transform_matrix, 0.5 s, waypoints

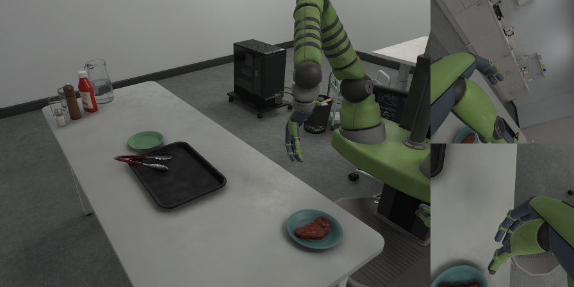R 532 -70 153, 24 49 -84, -36 -76 -54, 36, tips 15 16 146, 23 67 144, 6 67 144. L 540 315 278, 30 -95 10, -95 -29 13, 118, tips 15 27 141, 23 -110 144, 6 -110 144. Camera 1210 548 742, -45 -73 -51, -84 54 -4
right matrix: 0.899 -0.363 0.243 0.532 -0.437 -0.756 0.488 -0.070 0.006 -0.545 -0.839 0.153; gripper: 0.036; thumb: 0.015 0.016 0.146; index: 0.023 0.067 0.144; middle: 0.006 0.067 0.144
left matrix: 0.091 -0.949 0.301 0.540 0.132 -0.288 -0.949 0.315 0.987 0.126 0.099 0.278; gripper: 0.118; thumb: 0.015 0.027 0.141; index: 0.023 -0.110 0.144; middle: 0.006 -0.110 0.144

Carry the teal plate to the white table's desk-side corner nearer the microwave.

done
